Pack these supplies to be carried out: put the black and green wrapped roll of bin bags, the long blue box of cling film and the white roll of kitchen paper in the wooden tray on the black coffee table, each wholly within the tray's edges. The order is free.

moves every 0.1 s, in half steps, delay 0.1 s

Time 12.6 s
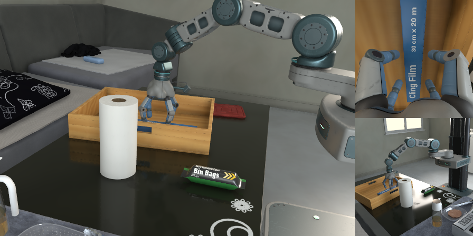C521 R489609550496600499421497439099t500441657i559500657m500559657r441500657e542506519

R537424434498502498500
R544446417498504498500
R551466407500504496500
R553484404500504496500
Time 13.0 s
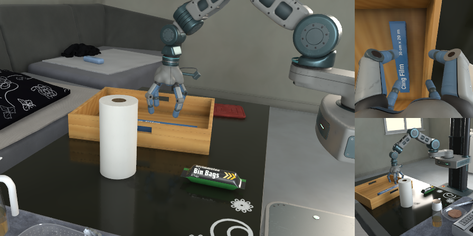C521 R498594535496600499420497440101t500440657i560500657m500560657r440500657e547484511

R553494402498504498500
R555502404498504498500
R553508402498504496500
R553512402500504496500
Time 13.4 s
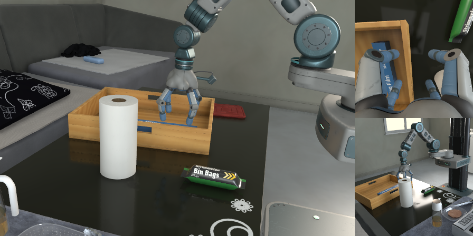C521 R509593515497600500418498443101t500440657i560500657m500560657r440500657e551471500

R553514404500504498500
R555516404
R553518404498504498500
R553518404
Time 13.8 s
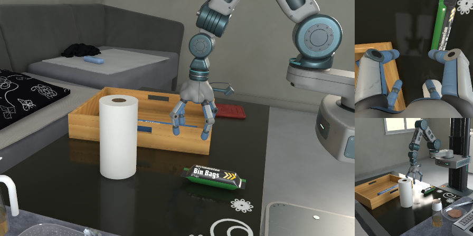C521 R521597494498600500416499445101t500440657i560500657m500560657r440500657e552466489

R551518407500504498500
R548520413500504498500
R544520421
R532518442498502498500
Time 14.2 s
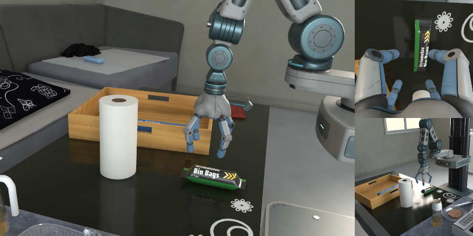C521 R532601475499600500415500448101t500440657i560500657m500560657r440500657e550465476

R521516463
R509510483
R502504494500500500500
hold
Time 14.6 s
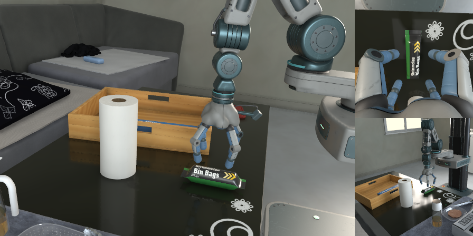C521 R536603468500600500414500448101t500440657i560500657m500560657r440500657e547467468

R500500502
hold
hold
R500524500t500503500i496500500m500496500r504500500
R502552500500502500500t500506500i491500500m500491500r510500500
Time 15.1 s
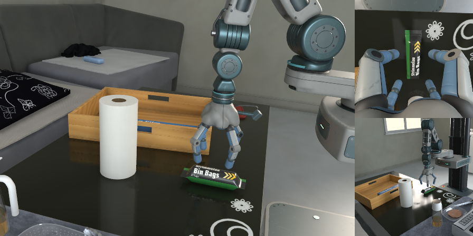C521 R536603468500600500414500448101t500440657i560500657m500560657r440500657e547467468

R502572500t500501500i498500500m500498500r503500500
R502576500t500505500i493500500m500493500r507500500
R500562500t500502500i498500500m500497500r502500500
R500542500t500506499i492500499m500492499r507500499
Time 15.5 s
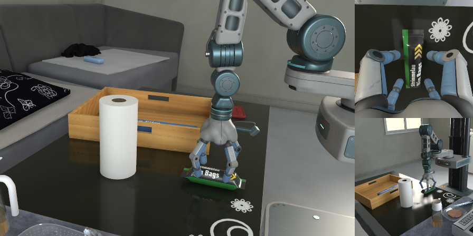C521 R536615468500600500414500449093t500443657i555500657m500555657r446500657e535480468

R500520500t500501500i501500500m500501500r499500500
hold
Rr497500501
Rt500505500i495500500m500495500r504500500
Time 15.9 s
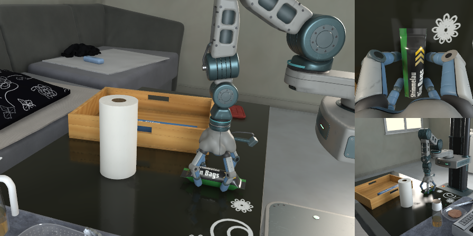C521 R536623468500600500414500449086t500447657i552500657m500552657r448500657e532486468

Rt500505500i495500500m500495500r505500500
Rt500505500m500495500r505500500
Rt500505500i495500500m500495500r504500500
R500500500t500505500m500495500r505500500
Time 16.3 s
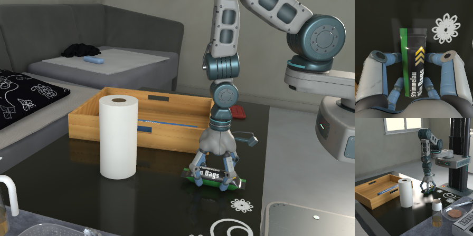C521 R536623468500600500414500449076t500452657i548500657m500547657r452500657e532486468

Rt500501500i495500500m500495500
Rt500501500i498500500m500498500r502500500
Rt500504499i493500499m500493499r506500499
Rt500508498i489500498m500489497r511500498
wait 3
R500474502500502500500
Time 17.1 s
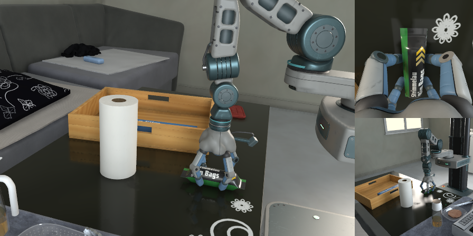C521 R536623468500600500414500449071t500455657i545500657m500545657r455500657e532486468

R499446508
R498422522500508500500
R495410538500514500500
R494414560500520500500
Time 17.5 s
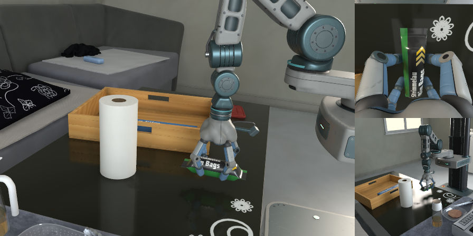C521 R536613470500600500413500452071t500455657i545500657m500545657r455500657e538476470

R491426576500526500500
R490442589500532498500
R487454597500534498500
R487468603500536500500
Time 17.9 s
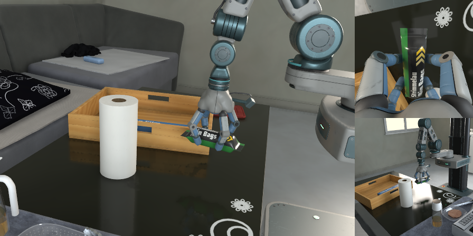C521 R534598482500600500406500466071t500455657i545500657m500545657r455500657e554463482

R486476605500538500500
R486484607500538500500
R486490607502536500500
R486496605502536500500
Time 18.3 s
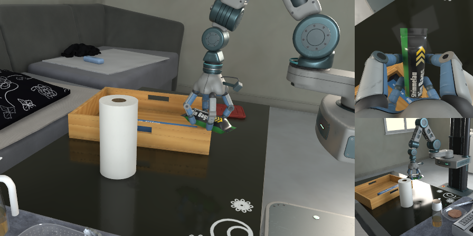C521 R531592507500600499400500496071t500455657i545500657m500545657r455500657e561462495

R486498605502538500500
R486500607500538502500
R486502607500538502500
R486502607502536500500
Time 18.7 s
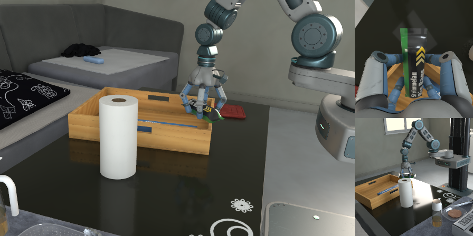C521 R528591530500600499403501523071t500455657i545500657m500545657r455500657e561467507

R486502605502536500500
R488504605502538500500
R488504605502538502500
R486504605502536502500
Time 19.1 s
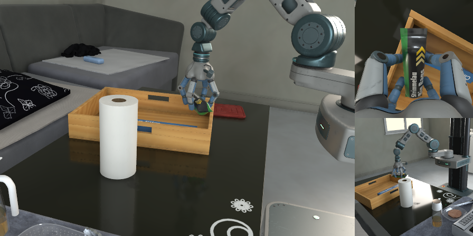C521 R525592553501600500413501549071t500455657i545500657m500545657r455500657e561475519

R486506605500536500500
R487508599500534500500
R488508587502530502500
R491508566504522502500
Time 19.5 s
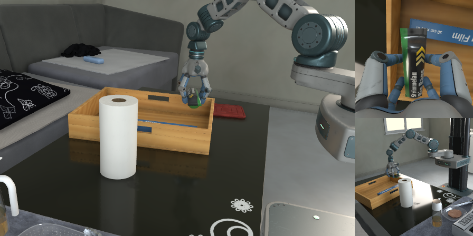C521 R522594575501600499429502571071t500455657i545500657m500545657r455500657e560488531

R491508543502514502500
R494504522
R499500508502502500500
hold
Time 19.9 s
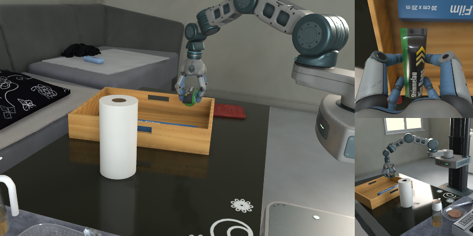C521 R521596585500600499438501579071t500455657i545500657m500545657r455500657e561497536

hold
hold
hold
R498524500
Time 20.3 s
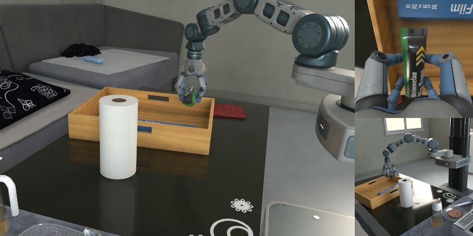C521 R521596585500600500438500579071t500455657i545500657m500545657r455500657e560497536

R498552500
R498580500
R500590500
R500580500
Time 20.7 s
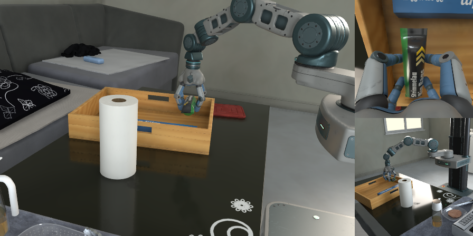C521 R520609585501600500438501579071t500455657i545500657m500545657r455500657e559504537

R500558500
R500536500
R500522500
hold
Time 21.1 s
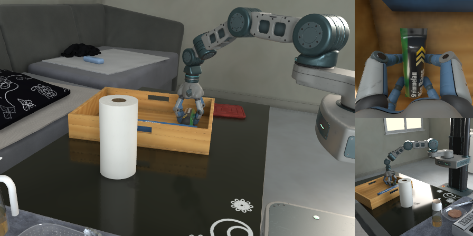C521 R520621585500600500438501579071t500455657i545500657m500545657r455500657e558516538

R500500500
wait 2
Rt500503500i495500499m500495499r505500499
Rt500499500i499500500m500499500r501500500
Rt500498500i502500500m500502500r498500500
Rt500496500i504500500m500504500r496500500
Rt500490500i512500500m500511500r489500500
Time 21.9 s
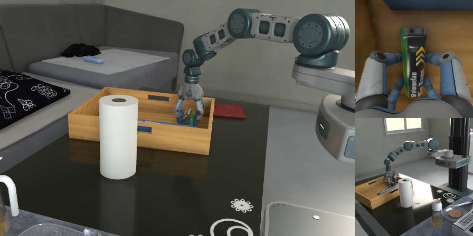C521 R520621585500600500438500579073t500453657i546500658m500546657r454500657e558517538

Rt500488500i512500500m500512500r488500500
Rt500493500i508500500m500508500r492500500
Rt500499500i502500500m500503500r498500500
R500496500
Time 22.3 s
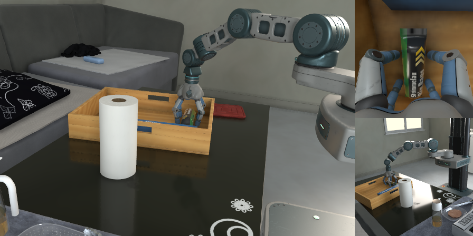C521 R520621585500600500438500579095t500442657i557500658m500557657r443500657e558517538

R498476496
R495452490t500494500i506500500m500506500r495500500
R486428477500500502500
R479418460500500502500r495500500
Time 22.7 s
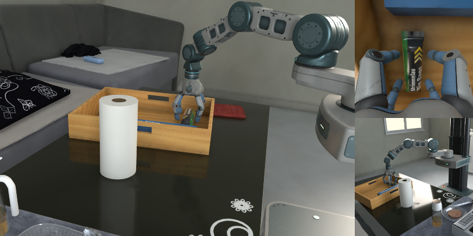C521 R519614583500600500438500579100t500440657i559500658m500559657r441500658e558511537

R472416446500500504500t500493500i508500500m500508500r491500500
R465422433t500495500i506500500m500506500r494500500
R461430429500500502500t500489500i511500500m500511500r488500500
R457436423500500504500t500495500i505500500m500505500r495500500
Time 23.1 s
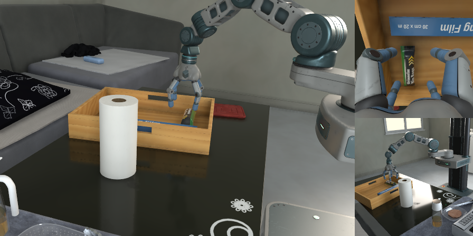C521 R513597571497600501438498579115t500433657i567500658m500567658r433500658e556493530

R458442419500500504500t500488500i512500500m500512500r488500500
R456446419500500504500e494452449
R454450416500500504500
R456452417500500504500
